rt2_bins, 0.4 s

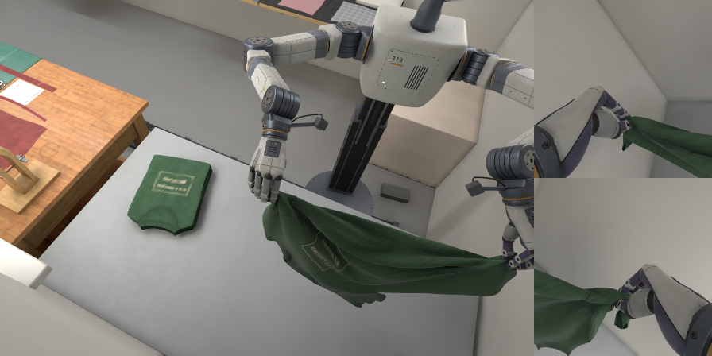R 751 -301 612, 42 3 -91, 90 9 42, 1, tips 14 36 125, 21 52 126, 3 53 127, -13 48 122, -27 49 109. L 754 250 611, 28 18 -94, -80 -50 -34, 0, tips 16 -37 125, 21 -52 126, 9 -51 126, -13 -47 122, -28 -49 109. Base. Camera 1136 -229 1299, -53 -12 -84, -27 96 4

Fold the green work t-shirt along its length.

0 128 128 128 128 128 128 255 128 128 128 128 128 128 128 128 128 128 128 128 128 128 128 128 128 128 128 128 128 255 128 128 128 128 128 128 128 128 128 128 128 128 128 128 128 128 126 102
